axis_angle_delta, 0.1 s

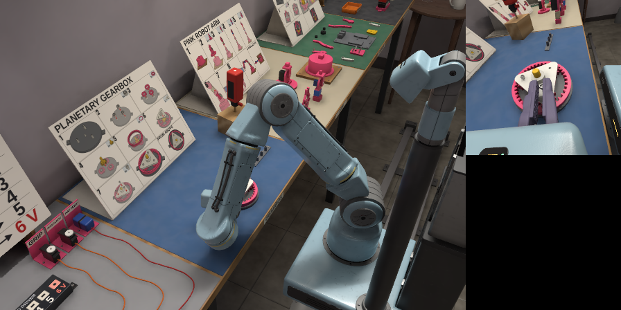R 370 145 59, 26 -94 -23, -96 -27 1, 7. Base. Camera -79 922 900, 40 -67 -62, -87 -50 -1

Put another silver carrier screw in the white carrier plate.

position: 0.0 0.0 -0.2; gripper: 0.0
base: 0.0 0.0 0.0
